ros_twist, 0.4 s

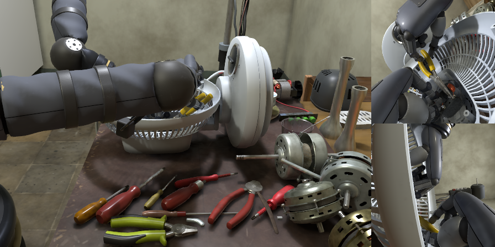R 706 17 114, 54 54 -65, -42 84 35, 5, tips 15 32 125, 15 61 125, 7 43 72, -10 40 65, -21 40 58. L 627 51 50, 39 5 -92, -92 1 -39, 0, tips 14 -40 122, 23 -48 125, 6 -57 125, -10 -41 60, -22 -40 54. Camera 666 -646 396, 3 89 -45, 100 -2 2

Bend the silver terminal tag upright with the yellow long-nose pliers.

right_twist: {linear: {x: 0.002, y: -0.001, z: -0.003}, angular: {x: -0.05, y: 0.04, z: -0.02}}
right_gripper: {position: 0.004}
right_thumb: {thumb_x: 0.000, thumb_y: 0.000, thumb_z: 0.000}
right_index: {index_x: 0.000, index_y: 0.000, index_z: 0.000}
right_middle: {middle_x: 0.000, middle_y: 0.000, middle_z: 0.000}
right_ring: {ring_x: 0.000, ring_y: 0.000, ring_z: 0.000}
right_little: {little_x: -0.001, little_y: -0.003, little_z: 0.002}
left_twist: {linear: {x: 0.000, y: 0.000, z: 0.000}, angular: {x: 0.00, y: 0.00, z: 0.00}}
left_gripper: {position: 0.000}
left_thumb: {thumb_x: 0.000, thumb_y: 0.000, thumb_z: 0.000}
left_index: {index_x: 0.000, index_y: 0.000, index_z: 0.000}
left_middle: {middle_x: 0.000, middle_y: 0.000, middle_z: 0.000}
left_ring: {ring_x: 0.000, ring_y: 0.000, ring_z: 0.000}
left_little: {little_x: 0.000, little_y: 0.000, little_z: 0.000}
